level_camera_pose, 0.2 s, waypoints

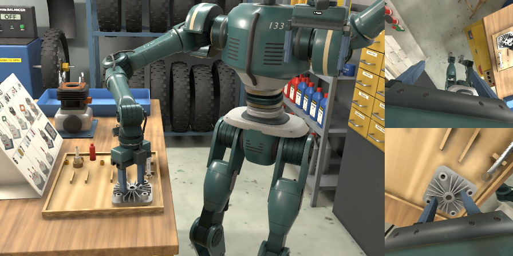R -153 570 1017, 0 100 0, 63 0 78, 57. L 284 178 914, 0 100 0, -86 0 51, 110. Base. Camera 617, 1 36 93, 100 -3 0
R462642504500600500563500578057 L571544479500600500414500551110 B500500500

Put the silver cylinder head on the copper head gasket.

R462644504501600500564500577057
